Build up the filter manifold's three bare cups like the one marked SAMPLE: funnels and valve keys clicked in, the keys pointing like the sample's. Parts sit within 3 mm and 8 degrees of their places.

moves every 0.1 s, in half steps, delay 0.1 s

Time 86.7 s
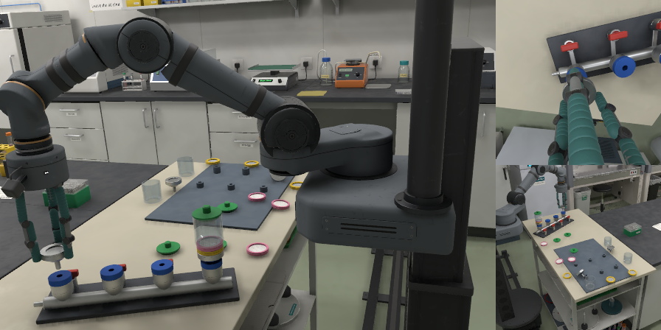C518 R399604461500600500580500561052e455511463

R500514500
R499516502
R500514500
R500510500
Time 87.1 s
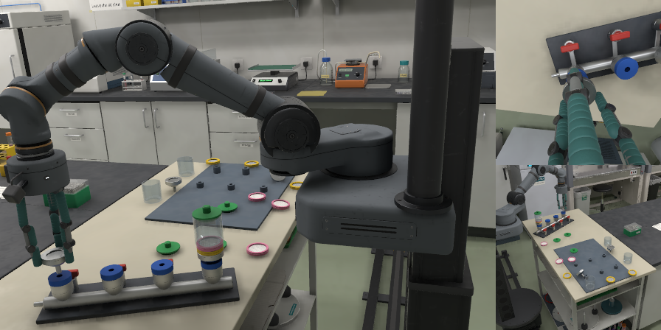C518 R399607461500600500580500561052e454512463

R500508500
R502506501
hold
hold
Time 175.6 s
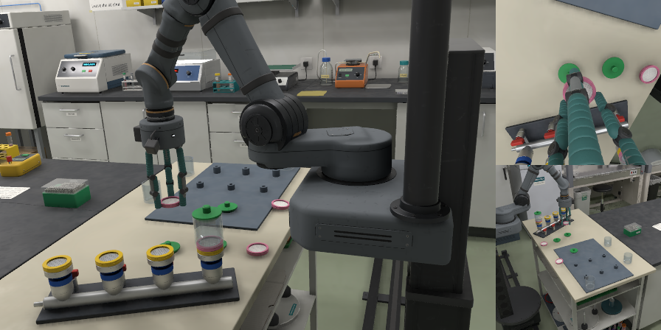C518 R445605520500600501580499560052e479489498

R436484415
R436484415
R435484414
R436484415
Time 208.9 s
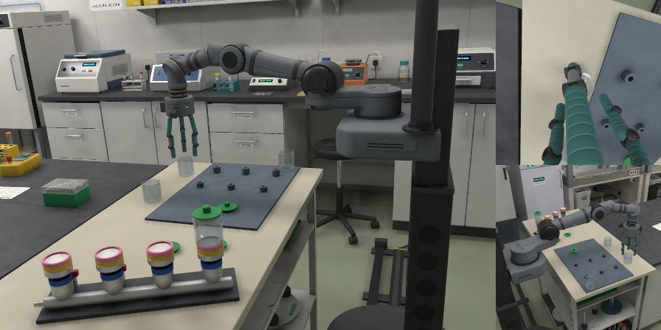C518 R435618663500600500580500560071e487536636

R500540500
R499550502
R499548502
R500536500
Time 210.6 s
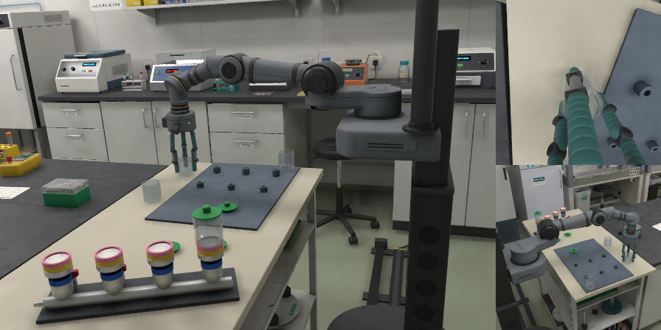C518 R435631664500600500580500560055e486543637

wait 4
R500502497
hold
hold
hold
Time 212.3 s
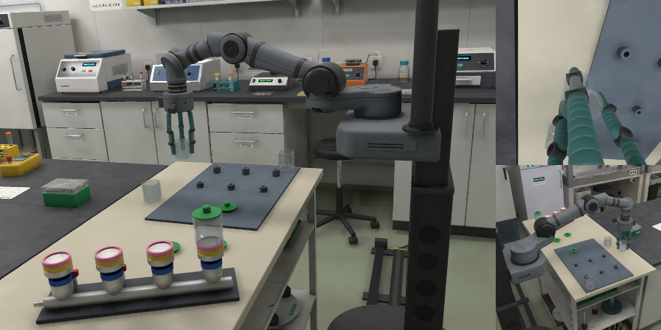C518 R437610650499600500580500560054e489526625

hold
hold
hold
hold
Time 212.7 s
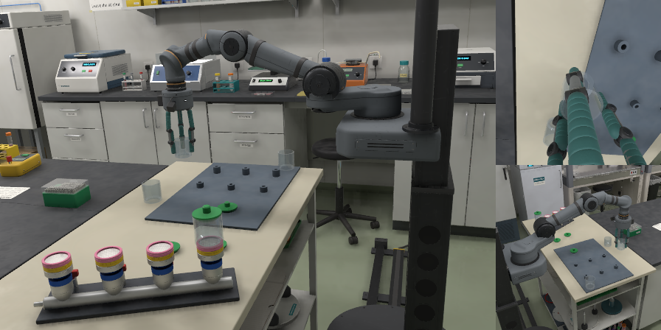C518 R437609648500600500580500560054e489524623

B500504500
B500512500
B500520500
B500528500
B500536500
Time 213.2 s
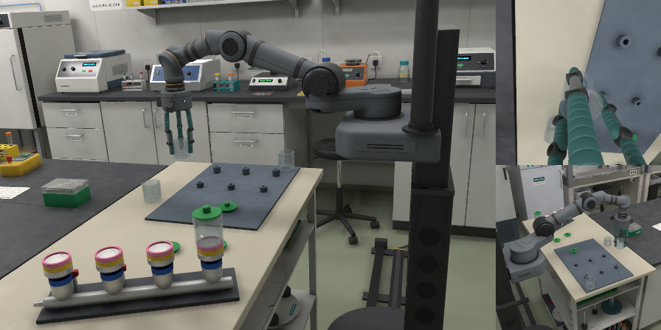C518 R435609643500600500580500560054e487524616

B500543500
B500550501
B501555501
B501559500
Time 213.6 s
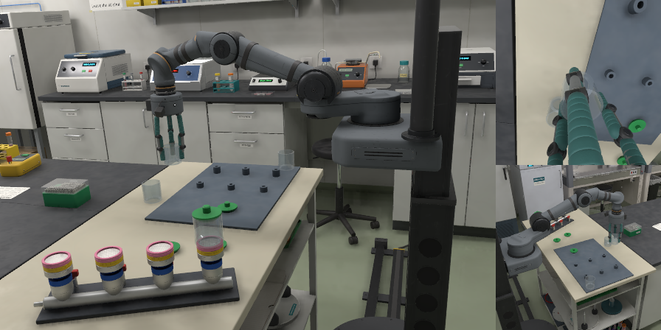C518 R430609627500600500580500560054e482524602

B500564500
B500567500
B500570501
B500570501
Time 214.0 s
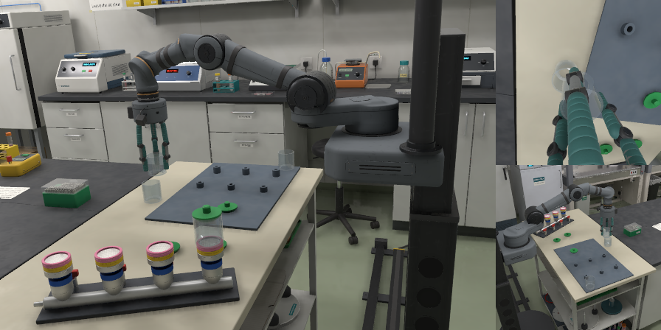C518 R421609601500600500580500560054e473524576

B500570500
B500571500
B501569500
B501567501
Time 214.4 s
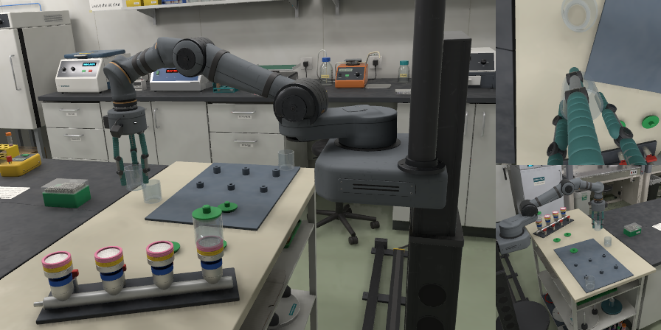C518 R411609572500600500580500560054e464524547

B500563501
B500558500
B500554500
B500548500
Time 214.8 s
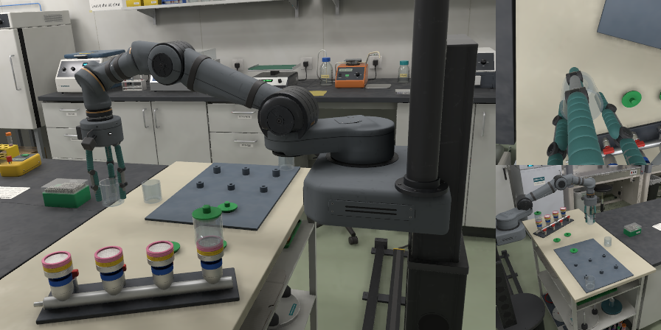C518 R402609545500600500580500560054e455524521

B501542500
B501534500
B500526500
R503498503499500502500 B500518500
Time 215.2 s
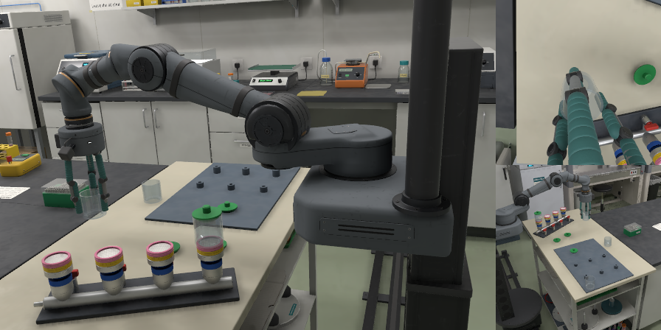C518 R396609527500600500580500560054e449524503

B500510500
hold
hold
hold
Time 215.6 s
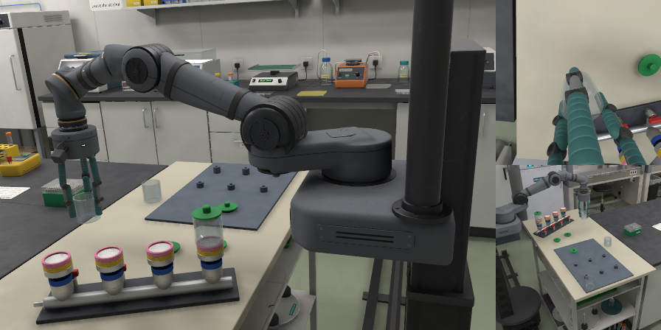C518 R395608523500600500580500560054e448524498

R498500499
hold
hold
hold
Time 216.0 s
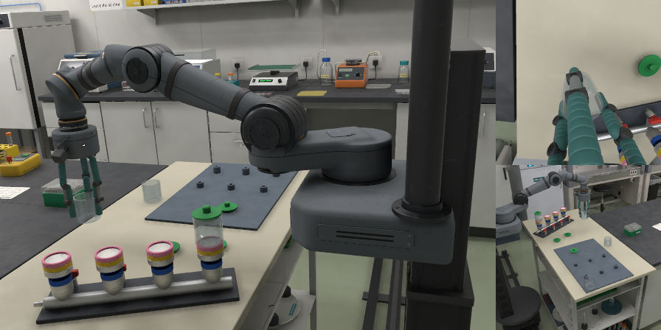C518 R395608523500600500580500560054e448524498

R501488496
R502474486
R504462459
R507458432
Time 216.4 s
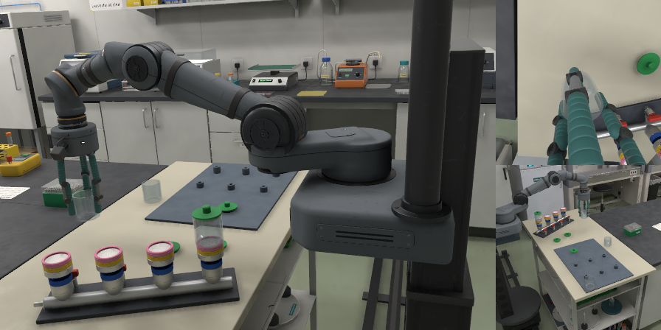C518 R395605521499600500580501560054e449520495

R508460409
R509464396
R510468394
R510472394
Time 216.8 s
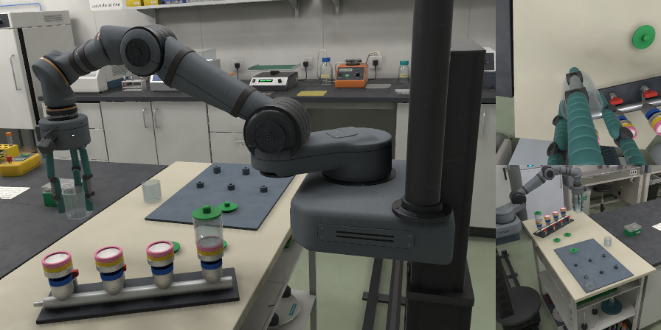C518 R396597504499600500580501560054e452514484

R510474394
R510476394
R509480402
R508486409
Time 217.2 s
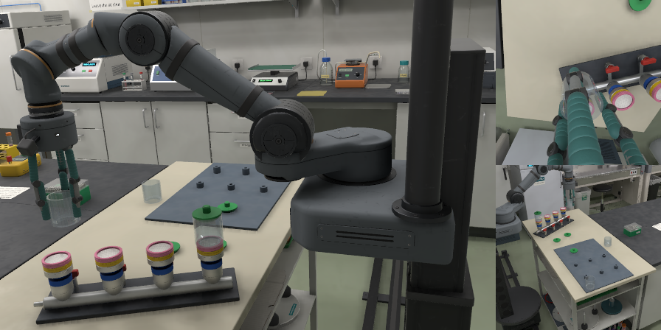C518 R398592481499600500580501560054e456508470

R508498422498500499500
R506510436
R503522460e501514472
R500530482
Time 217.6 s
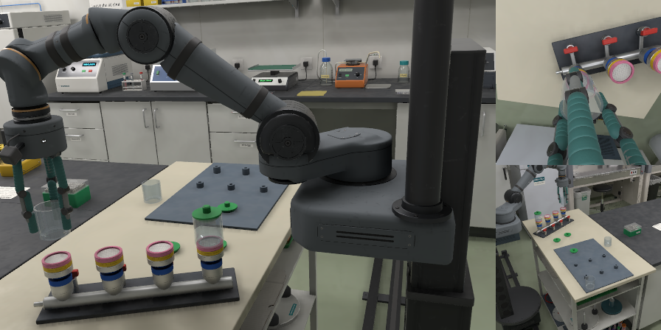C518 R399591464500600500580500560054e457507459

R500526494
R500516500
R502506501
hold
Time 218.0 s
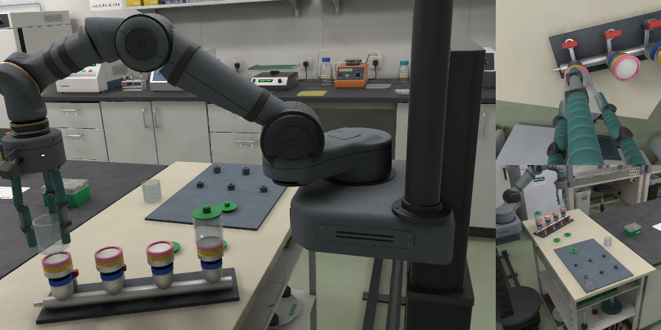C518 R399596461500600500580500560054e457509457

hold
hold
R500506500
R499512502
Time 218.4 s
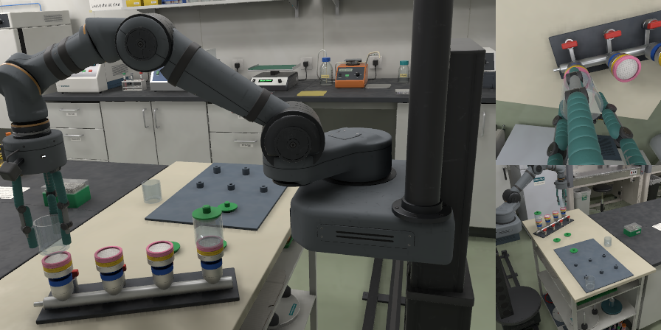C518 R399596461500600500580500560054e457509457

R499518502
R500518500
R500516500
R500512500
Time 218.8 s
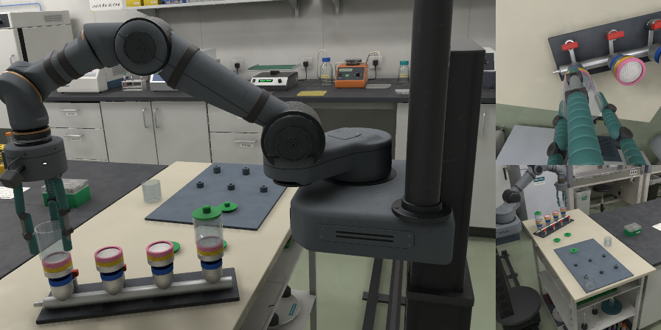C518 R399600461500600500580500560054e456510457

R500510500
R500508500
hold
hold
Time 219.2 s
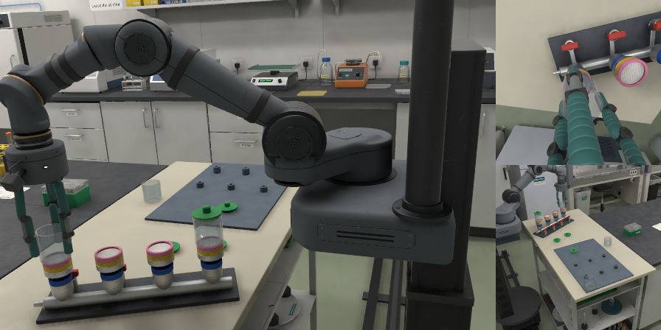C518 R399601461500600500580500560054e456511457

R500502500
R500496500
hold
hold
hold
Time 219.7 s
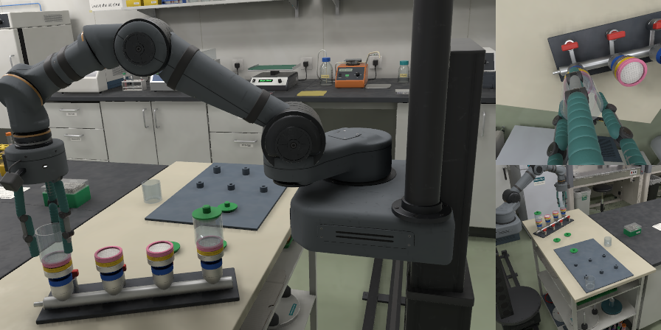C518 R399601461500600500580500560054e456511457

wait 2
R500502500
R500504500500500500514
R500504500
hold
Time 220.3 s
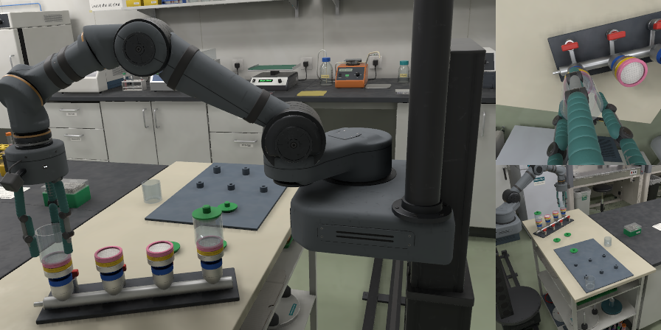C518 R399601461500600500580500560056e456511457

hold
hold
hold
R500488500
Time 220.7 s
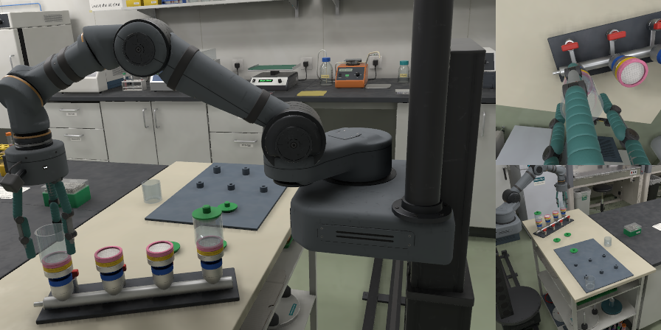C518 R399601461500600500580500560069e456511457

R500474500
R502452501
R503440503
R509444511
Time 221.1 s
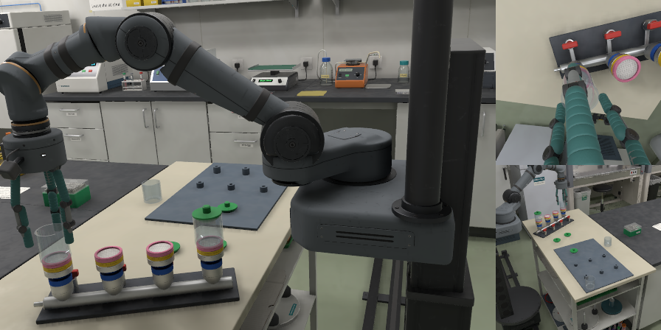C518 R400592462499600500580501560069e458507458

R519460524
R533474542
R540484551501500498500
R534492543
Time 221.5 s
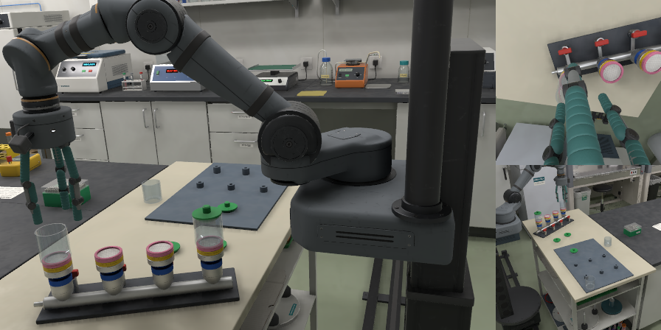C518 R405586468499600500580501560069e462503460

R522496527
R511500512
hold
R500500500
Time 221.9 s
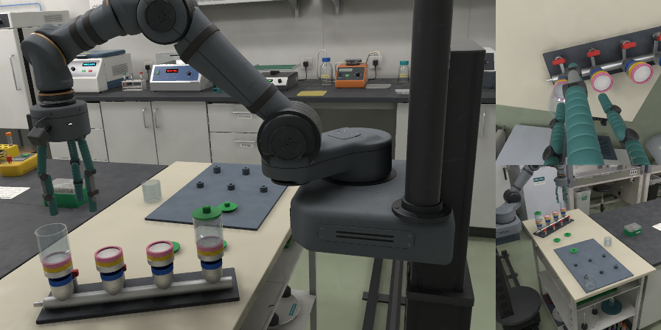C518 R409585473500600500580500560069e466499463

hold
R500500500 B500499500
B500493500
B500483500
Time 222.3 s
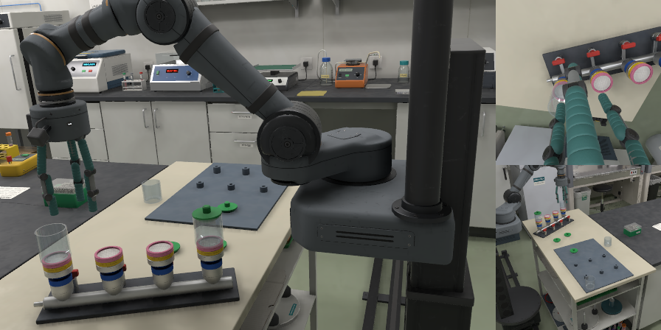C518 R409585473500600500580500560069e466499463

B500470500
B499458500
B499449500
B500442499
